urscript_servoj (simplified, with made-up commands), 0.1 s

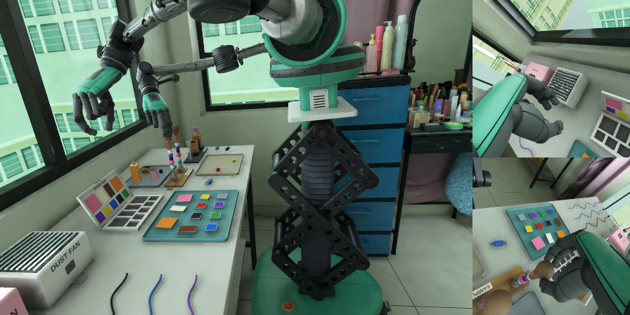R joints 81 3 -82 51 112 -83 -83, 484 83 195, -1 -2 -100, -60 80 -1, 26, tips 15 27 124, 24 69 125, 6 67 125, -10 40 66, -21 40 59. L joints 118 66 -117 108 -119 90 -78, 501 378 286, 0 0 -100, -50 -87 0, 24, tips 15 -27 125, 24 -67 126, 6 -67 125, -10 -40 66, -21 -39 60. Torso joints 303. Base. Camera 59 938 414, 20 -92 -34, -98 -18 -8
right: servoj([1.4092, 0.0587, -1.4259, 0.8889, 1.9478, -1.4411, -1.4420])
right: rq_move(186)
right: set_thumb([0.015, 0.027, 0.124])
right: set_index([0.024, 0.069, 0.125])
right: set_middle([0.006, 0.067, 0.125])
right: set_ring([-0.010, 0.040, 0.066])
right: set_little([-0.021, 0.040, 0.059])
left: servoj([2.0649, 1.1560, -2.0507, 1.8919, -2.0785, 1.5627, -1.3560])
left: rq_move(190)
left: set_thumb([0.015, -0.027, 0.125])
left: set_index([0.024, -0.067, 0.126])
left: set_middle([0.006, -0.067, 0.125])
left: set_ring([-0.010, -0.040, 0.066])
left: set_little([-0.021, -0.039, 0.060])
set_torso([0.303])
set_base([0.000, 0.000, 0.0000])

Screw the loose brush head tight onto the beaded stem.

right: rq_move(233)
right: set_thumb([0.017, 0.047, 0.118])
right: set_index([0.023, 0.058, 0.122])
right: set_middle([0.006, 0.059, 0.122])
right: set_ring([-0.010, 0.040, 0.063])
right: set_little([-0.020, 0.040, 0.056])
left: rq_move(189)
left: set_ring([-0.010, -0.040, 0.065])
set_base([0.000, 0.000, 0.0001])
